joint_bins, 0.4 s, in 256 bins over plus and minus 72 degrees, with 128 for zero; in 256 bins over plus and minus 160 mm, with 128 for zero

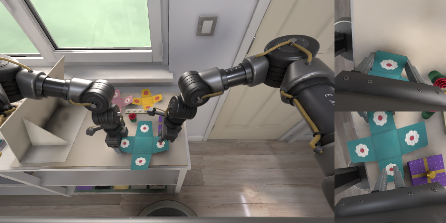R joints 94 10 -109 112 -50 -7 99, 422 29 81, 0 37 -93, 100 0 0, 18. L joints 91 30 -112 120 -71 -10 88, 422 209 30, -1 0 -100, 100 1 0, 76. Torso joints 698. Base. Head 0 50. Camera 127 0 609, 64 0 -77, 0 -100 0

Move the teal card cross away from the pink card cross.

128 128 128 128 128 128 128 41 127 128 128 128 128 127 128 167 128 128 128 128 128 128
